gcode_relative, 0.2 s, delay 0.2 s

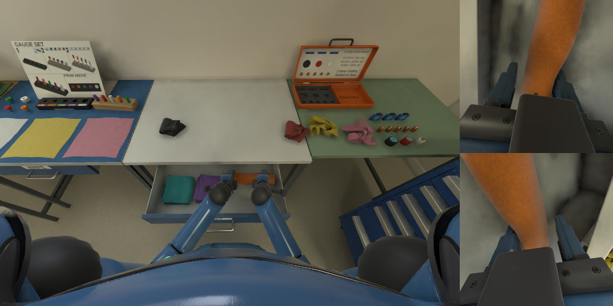R 481 -172 714, 69 -24 -69, 71 0 71, 55. L 481 -12 714, 68 -24 -69, -71 0 -70, 55. Base. Head 0 56. Camera 101 0 1499, 56 0 -83, 0 -100 0

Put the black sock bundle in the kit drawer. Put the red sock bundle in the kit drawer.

T1 G91 G1 X-5.5 Y1.0 Z3.0
T2 G91 G1 X-5.2 Y0.9 Z3.1 A0.0 B0.0 C0.0 S57.8
